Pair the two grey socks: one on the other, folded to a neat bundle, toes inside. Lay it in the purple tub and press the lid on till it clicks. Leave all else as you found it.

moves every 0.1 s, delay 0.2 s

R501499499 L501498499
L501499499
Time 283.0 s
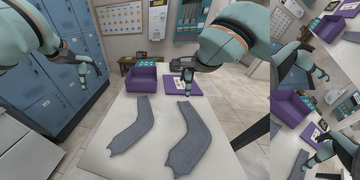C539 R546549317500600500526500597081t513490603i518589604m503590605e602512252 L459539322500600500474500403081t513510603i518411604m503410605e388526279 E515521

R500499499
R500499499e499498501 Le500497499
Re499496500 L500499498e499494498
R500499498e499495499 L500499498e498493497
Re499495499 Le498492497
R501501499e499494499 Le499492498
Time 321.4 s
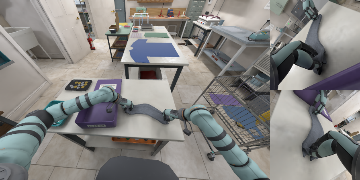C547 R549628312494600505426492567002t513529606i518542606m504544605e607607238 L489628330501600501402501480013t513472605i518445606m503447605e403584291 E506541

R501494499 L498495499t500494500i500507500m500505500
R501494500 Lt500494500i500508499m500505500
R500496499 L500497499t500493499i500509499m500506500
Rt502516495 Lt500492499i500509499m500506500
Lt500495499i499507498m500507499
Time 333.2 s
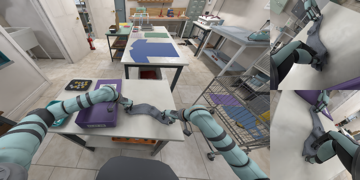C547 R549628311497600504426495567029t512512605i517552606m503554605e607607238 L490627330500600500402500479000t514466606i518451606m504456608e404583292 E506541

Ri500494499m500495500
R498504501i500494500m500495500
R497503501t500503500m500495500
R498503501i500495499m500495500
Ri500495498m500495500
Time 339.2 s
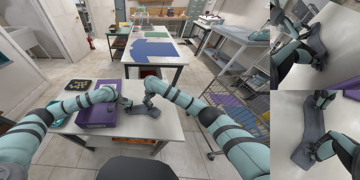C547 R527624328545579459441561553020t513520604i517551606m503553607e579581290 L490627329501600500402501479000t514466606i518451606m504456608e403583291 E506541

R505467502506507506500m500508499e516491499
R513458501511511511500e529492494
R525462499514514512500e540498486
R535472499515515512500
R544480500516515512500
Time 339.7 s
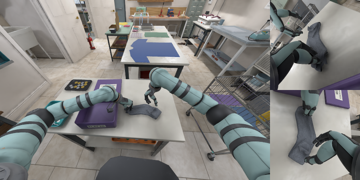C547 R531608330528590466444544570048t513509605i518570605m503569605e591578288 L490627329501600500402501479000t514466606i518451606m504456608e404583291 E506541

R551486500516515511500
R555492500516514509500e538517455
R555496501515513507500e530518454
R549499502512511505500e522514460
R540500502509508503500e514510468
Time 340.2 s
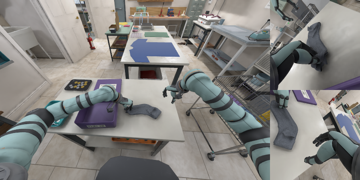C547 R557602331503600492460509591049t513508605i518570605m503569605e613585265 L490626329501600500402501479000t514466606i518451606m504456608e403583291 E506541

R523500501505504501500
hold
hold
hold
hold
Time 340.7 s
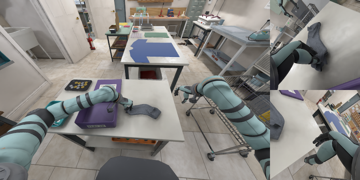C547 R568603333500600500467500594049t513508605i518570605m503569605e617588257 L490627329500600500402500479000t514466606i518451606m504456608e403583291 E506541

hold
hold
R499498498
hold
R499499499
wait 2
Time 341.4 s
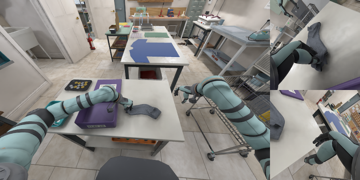C547 R568603333500600500467500594049t513508605i518570605m503569605e617588257 L490627329500600500402500479000t514466606i518451606m504456608e403583291 E506541

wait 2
R509497498500504500500t500495500i500505500m500506500 L503488500500501501500
R520496498500508500500i500506500 L508476501499503503500
R529495497500511500500t500495500 L517469502499506506500
R535495496500513500500 L527466504499509508500
R538495497500514500500e510496485 L534469506498511510500
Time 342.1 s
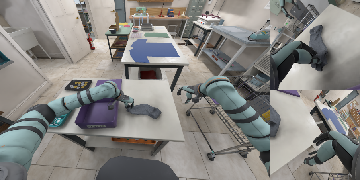C547 R576601332500600500477500597058t513504605i518575605m503575605e620586253 L494619330496600499401496484000t514466606i518451606m504456608e408578297 E506541

R538495497500514500500 L538473507499513512500
R537495496500514500500 L540479506500514513500
R535494496500514500500 L541485504501515514500
R527495497500511499500 L539493495502517515500
R518496498500507499500 L538501485503517515500
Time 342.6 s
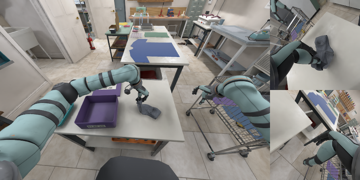C547 R596599330499600500504500600060t513503605i518576605m503575605e625582244 L514606334472596502404472509000t514466606i518451606m504456607e436562312 E506541

R508497498 L537509481504515514500
R501497498501501500500 L535516481504514513500
L531524483504513510500
L526529485504511508500
L515526490503506505500
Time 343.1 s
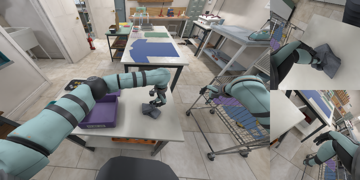C547 R601599330499600500511500599060t513503605i518576605m503575605e626581242 L534613326451585519421447532000t514466606i518451606m504456607e468559309 E506541

L505518495502503501500
R498498500 L500509498
L499502499
L499499499500500500500
L499498499
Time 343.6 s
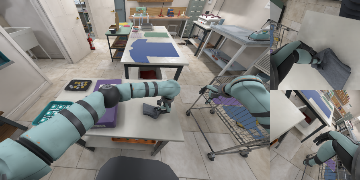C547 R601599330499600500511500599060t513503605i518576605m503575605e626581243 L538622324448582525426443535000t514466606i518451606m504456607e475564305 E506541

hold
hold
hold
R498498499
R498498499 L497499499
hold
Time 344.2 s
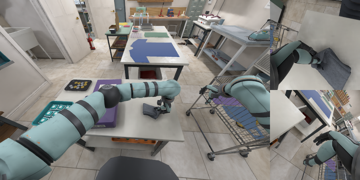C547 R601599330499600501511500599060t513503605i518576605m503575605e626581243 L538622324448582525426443536000t514466606i518451606m504456607e475564305 E506541

hold
L499498499
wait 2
L500498498t499488496i499505498m500504497
L501497498t498510501i500487502m499484502
L502497498t498536500i500467501m499464501
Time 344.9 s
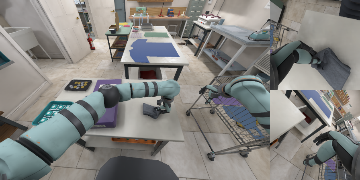C547 R601599330499600501511500599060t513503605i518576605m503575605e626581243 L538622323448582525426443536000t514466606i518451606m504456607e475564305 E506541

L503497497t499544497i500463498m500456498
L506496495t500537496i500471496
L510493493
L513486492e515485496
L514479492500499500500e515477496
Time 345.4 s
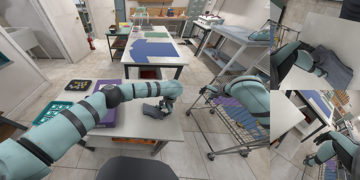C547 R601599330499600500511500599060t513503605i518576605m503575605e626581243 L542621322448582524426442536081t513508604i518412604m503412606e479563303 E506541

L510472494500497499500e510473499
L505469497499493497500e501473503
L498471501498487494500
L493476503497481492500
L490483504498479491500
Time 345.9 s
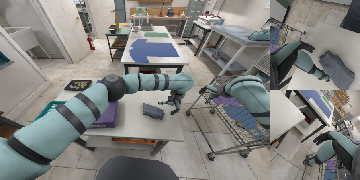C547 R601599330499600501511500599060t513503605i518576605m503575605e626581243 L546607320449584518420446527081t513511603i518411604m504410605e480549305 E506541

L489490505499479491500
L489494505499478491500
L488497504500479492500
L487500504501479492500
L487501505501479491500
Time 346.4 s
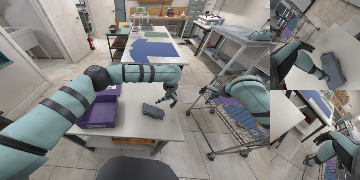C547 R601599330499600501511500599060t513503605i518576605m503575605e626581243 L542602322462592497408462492081t513511603i518411604m504410605e465546311 E506541

L487502505502479491500
L487504504503479492500
L487505504504479492500
R499498499 L487506504504479492500
L487507503505478493500
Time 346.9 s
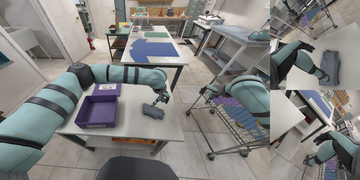C547 R601599330499600501511500599060t513503605i518576605m503575605e627581243 L536605325481598490414478454081t513511603i518411604m504410605e451545314 E506541

L488508503505478493500
L488510503506479494500
L488511503507479495500
L490509502506482495500
L493507501505486496500
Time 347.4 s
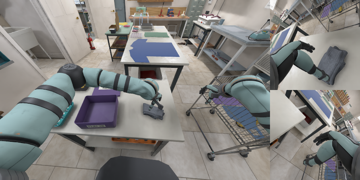C547 R601599330499600501511500599060t513503605i518576605m503575605e627581243 L530610327497600496438495422081t513511603i518411604m504410605e444548314 E506541

L496503500
L498500499501498500500
hold
L499498499
hold
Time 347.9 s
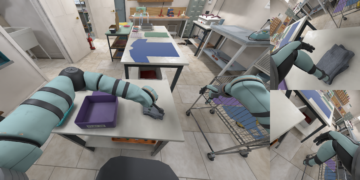C547 R601599330499600501511500599060t513503605i518576605m503575605e626581243 L528613328500600500449500414081t513511603i518411604m504410605e444550314 E506541

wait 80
L502508495500498500500
L504519492499496500500
L504526492499497500500
L502527495500498500500
L500522497
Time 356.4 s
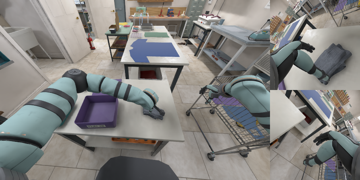C547 R601599330499600501511500599060t513503605i518576605m503575605e627581243 L530619326500600499452499412081t513511603i518411604m504410605e447555314 E506541

L499515498
L499507499
hold
hold
hold
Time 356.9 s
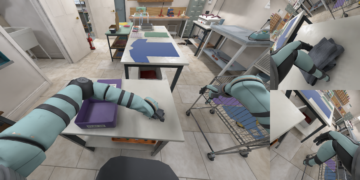C547 R601599330499600501511500599060t513503605i518576605m503575605e627581243 L530628325500600499453499412081t513511603i518411604m504410605e448561312 E506541

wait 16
L499499499501500500500t500494501i500505501m500502500
Lt500488501i500511501m500507500e502497500
L499498498t500484501i500515501m500512500
Lt500486500i500513500m500512500
L498499499t500487500i500512500m500512500
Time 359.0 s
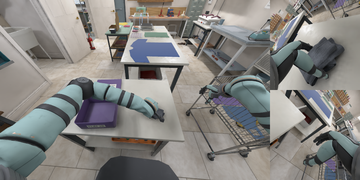C547 R601599330499600501511500599060t513503605i518576605m503575605e626581243 L530628325500600500453500412069t513500604i518421605m504416605e449560313 E506541

Lt500486500i500512500m500512500
Lt500493500i500512500m500512500
Lt500495500i500505500m500512500
Lt500497500i500505500m500505500
Lm500505500
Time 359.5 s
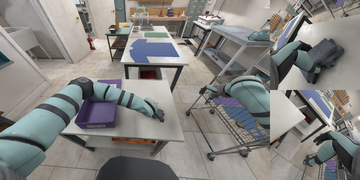C547 R601599330499600501511500599060t513503605i518576605m503575605e626581243 L530628325500600500453500412037t513486604i518437605m504434605e448560313 E506541

Lt500497500m500503500
Lt499500500i500501500m500501500
Lt500494499i500504499m500502499
Lt500489498i500508499m500504499
Lt501486497i500509498m500505499
L499498499i500508498m500505499
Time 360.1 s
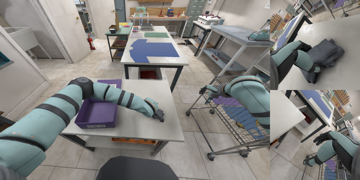C547 R601599330499600501511500599060t513503605i518576605m503575605e626581243 L530628325500600500453500412029t513482604i518441605m504439605e448560313 E506541

Lt500495499i500504499
Lt500500501i500501500m500502500
Lt500502501i500500501
Lt500503501i500499501
Li500500501
hold
Lt500501501m500500501
hold
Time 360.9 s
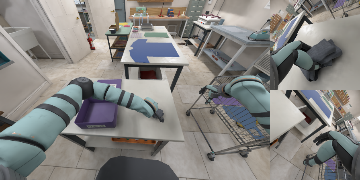C547 R601599330499600501511500599060t513503605i518576605m503575605e626581243 L530628325500600500453500412018t513476604i518447605m504445605e448560313 E506541

hold
L499497499m500501500
L499492499
L499485499
L497477499m500501500
L495471499
L493471499
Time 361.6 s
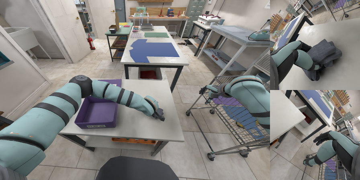C547 R601599330499600501511500599060t513503605i518576605m503575605e626581243 L530622325500600500453500412018t513477604i518447605m504445605e447556313 E506541

L492475498
L494485499
hold
hold
hold
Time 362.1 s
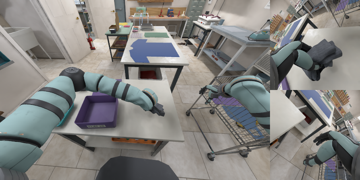C547 R601599330499600501511500599060t513503605i518576605m503575605e626581243 L527613325500600500453500412017t513477604i518447605m504446605e444550314 E506541

L499498499
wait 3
L490487499500499500500
L478476499500497500500
L464472499500495500500
L452472498500494500500e460474494
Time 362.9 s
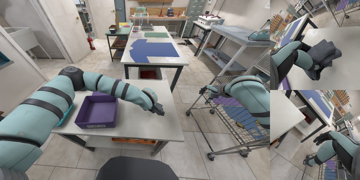C547 R601599330499600500511500599060t513503605i518576605m503575605e626581243 L524609325500600500454500411017t513477604i518447605m504446605e439546314 E506541

L446476498500493500500
L443481498500492500500
L442484498499492501500
L442487498499493501500
L441489498500492501500
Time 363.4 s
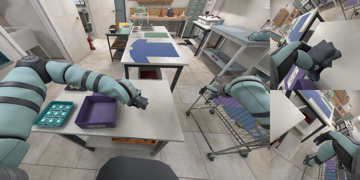C547 R601599330499600501511500599060t513503605i518576605m503575605e627581243 L498597325501600501466501406017t513476604i518447605m504446605e414535307 E506541

L440491498500492501500
L440493498500492500500
L441497498499492500500
L444506498499492501500
L449518499500493501500
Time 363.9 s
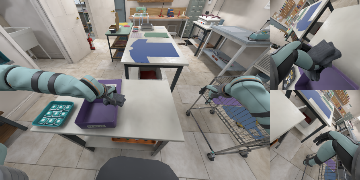C547 R602599330499600501511500599060t513503605i518576605m503575605e627581243 L463593325501600500481500402017t513476604i518447605m504446605e386530286 E506541

L465535499500496501500
L481549499500498501500
L492556500500498500500e503527512
L498555499
L500541498
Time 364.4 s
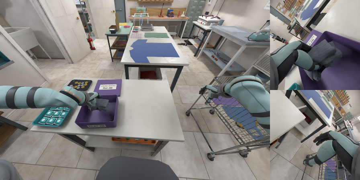C547 R602599331499600501511500599060t513503605i518576605m503575605e627581243 L446611325500600500489500401017t513476604i518447605m504446605e380539278 E506541

L500526498
L500512498
hold
hold
hold
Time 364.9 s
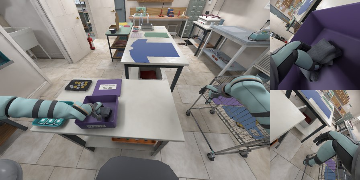C547 R602599330499600501511499599060t513503605i518576605m503575605e627581243 L446627325500600500489500401016t513476604i518447605m504446605e381547281 E506541

hold
hold
hold
R494498505 Lt500502500i500499500m500499500
R487499512 L500498499t500509501i500491501m500491501
R482499518500500501500e488506524 Lt500518501i500481501m500483501
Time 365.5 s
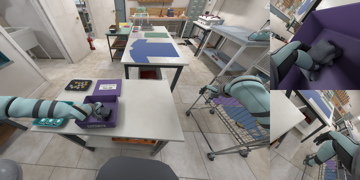C547 R601599331499600501511500599060t513503605i518576605m503575605e626581245 L446627325500600500489500401016t513476604i518447605m504446605e381547281 E506541

R478499521500500502500e485507527 L499498500t500520500i500479500m500480500
R476500522500499502500e484505527 Lt500515499m500486499
R477500522e483504526 Lt500508499i500492499m500490499
R477500521501500502500 Lm500497500
R477501521501500502500 L500496499i500499500m500499500
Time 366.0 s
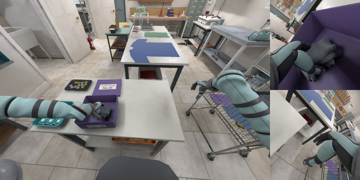C547 R590599342497600500510501599060t513503605i518576605m503575605e619583258 L446627325500600500489500401057t513495605i518426606m504426606e381547281 E506541

R478502522 L500488499
R478502522500500501500 L500480498
R477503522501499502500 L500473495
R477503522501499502500 L500471491
R478504521501500502500 L499480485
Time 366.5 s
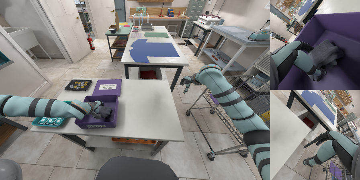C547 R578601355494600500510501600060t513503605i518576605m503575605e608584271 L446621324500600500489500401061t513497604i518424605m504424605e380542279 E506541

R478505521501500502500 L498493480
R478506521 L498507484
R478507521501500501500 L499519491
R479508522501500502500 L500523496e504514508
R479509521501499502500 L500517498
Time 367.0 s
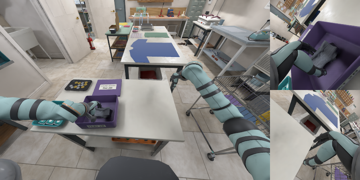C547 R564605369491600500509501600060t513503605i518576605m503575605e596583282 L445619317500600500489500401061t513497604i518424605m504424605e378542276 E506541

R480510520501499502500 L501494500
R481510518 L501472501
R487507512 L501472501
R493504507501500501500 L501482501
R496503504 L501487501
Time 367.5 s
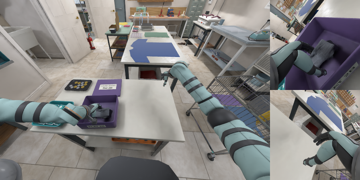C547 R554611379489599500508501600060t513503605i518576605m503575605e585581288 L445617317500600500489500401061t513497604i518424605m504424605e378539275 E506541

R496503504 L502488501
R496503504e495498502 L503488501500501500500e494517493
R496502504e492498504 L501487501e490533485
R495502504500500501500 L498488500e493529486
R494502504 L500481503501499500500e498519494
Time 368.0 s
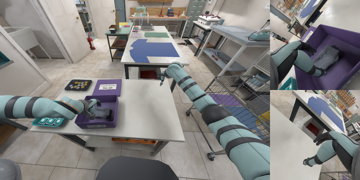C547 R551613382488599500508500600060t513503605i518576605m503575605e581580290 L446610318500600500488500401061t513497604i518424605m504424605e375543270 E506541

R494505505 L505467512e501504504
R495506506 L511461523500498499500e508498517
R498502503 L518470535500497498500
L523483542500497497500
L526495545500496496500
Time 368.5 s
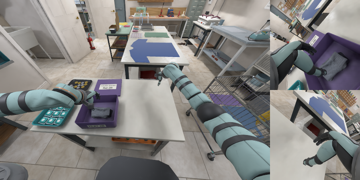C547 R548616386487599500508501600060t513503605i518576605m503575605e577578293 L449596326501600500491500400061t513497604i518424605m504424605e378548276 E506541

L527503546500496497500
L527508545501496497500
L527512544501496497500
L527515543501496497500
L527517542502496497500
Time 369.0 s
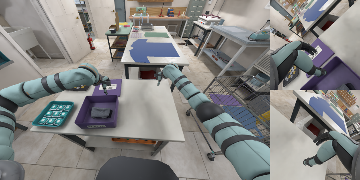C547 R548616386487599500508501600060t513503605i518576605m503575605e577578292 L463596351508600499498499400061t513497604i518424605m504424605e395559294 E506541

L527519542502496497500
L526522541502497498500
L525525540502498499500
L522526535502498499500
L517523527
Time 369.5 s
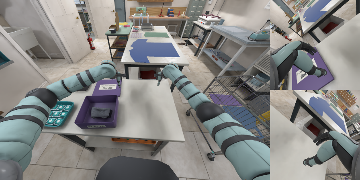C547 R548616386487599501508501600060t513503605i518576605m503575605e577578292 L478607375513599499504499400061t513497604i518424605m504424605e417568305 E506541

L511517517
L504508507
hold
hold
hold
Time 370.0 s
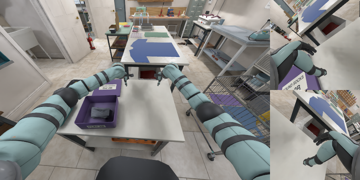C547 R548616386487599500508501600060t513503605i518576605m503575605e576578292 L484616386513599500506500400061t513497604i518424605m504424605e428571308 E506541

L500499499
hold
R501499498 L502499499
hold
hold
hold
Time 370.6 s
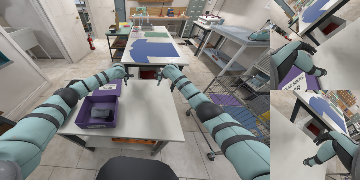C547 R548616386487599500508501600060t513503605i518576605m503575605e577578292 L485616386513599501506500400061t513497604i518424605m504424605e428571308 E506541

B500502500
B499510501
B497521502
R496497499500500500500 L496499498500500499500 B496533502
B494544503
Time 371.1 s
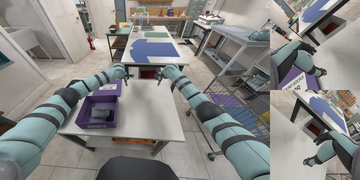C547 R547617386486599500508501600060t513503605i518576605m503575605e573578292 L484616386513599501506500400061t513497604i518424605m504424605e424571307 E506541

B493553504
B492559505
L499498499 B492561505
B492562505
B493559505
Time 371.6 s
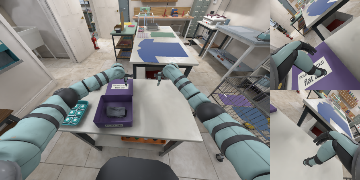C547 R548616386486599500508501600060t513503605i518576605m503575605e573578292 L485616386514599501506500400061t513497604i518424605m504424605e425571307 E506541

B493554504
B494546504
B496536503
B497525502
B498513501
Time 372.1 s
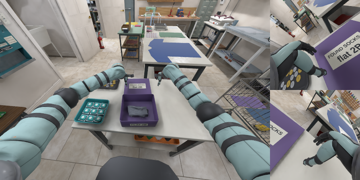C547 R549616386487599500508501600060t513503605i518576605m503575605e577578292 L486616386514599501506500400061t513497604i518424605m504424605e429571308 E506541

R504499498
hold
hold
hold
hold
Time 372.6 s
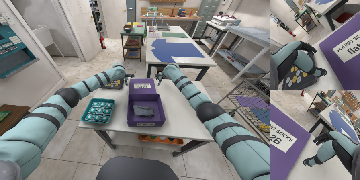C547 R548617386486599500508501600060t513503605i518576605m503575605e576578292 L485616386514599501506500400061t513497604i518424605m504424605e428571308 E506541

hold
hold
hold
R501500498 L501500498
R499507498 L501507498
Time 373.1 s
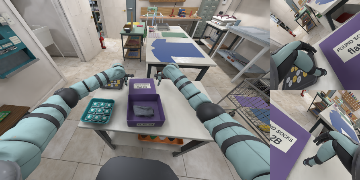C547 R548616386486599500508501600060t513503605i518576605m503575605e577578292 L485616386514599501506500400061t513497604i518424605m504424605e429571308 E506541

R498515497501500500500 L502515498
R498520497 L502520498
R499521498 L501521498
R500516498 L500516498
R500509498 L500509499
